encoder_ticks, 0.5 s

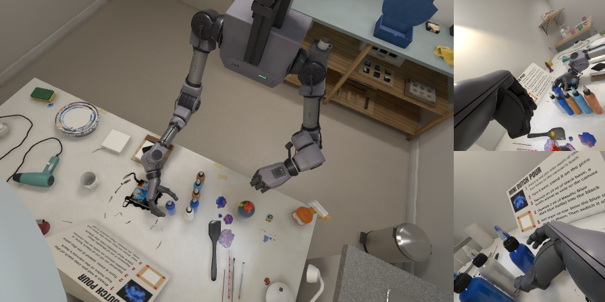R joints 22 -1 69 63 -44 7, 641 -77 837, 16 91 -37, 99 -17 1, 71, tips 15 4 124, 24 90 125, 5 90 125, -15 89 122, -37 89 109. L joints 16 26 137 56 -86 -7, 480 201 1084, 27 -26 -93, -65 66 -37, 0, tips 21 -44 80, 20 -47 125, 5 -44 74, -11 -40 66, -27 -38 60. Torso joints 462. Base. Camera 849 126 1914, -47 -7 -88, -40 90 14
2295,2037,2838,2760,1548,2122,71,15,4,124,24,90,125,5,90,125,-15,89,122,-37,89,109,2224,2342,3601,2689,1069,1965,0,21,-44,80,20,-47,125,5,-44,74,-11,-40,66,-27,-38,60,462,0,0,2048

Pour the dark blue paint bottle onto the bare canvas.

2298,2026,2828,2753,1555,2118,71,15,4,124,24,90,125,5,90,125,-15,89,122,-38,90,109,2225,2342,3601,2690,1069,1965,0,21,-44,80,21,-48,125,5,-44,74,-11,-40,66,-27,-38,60,462,0,0,2048
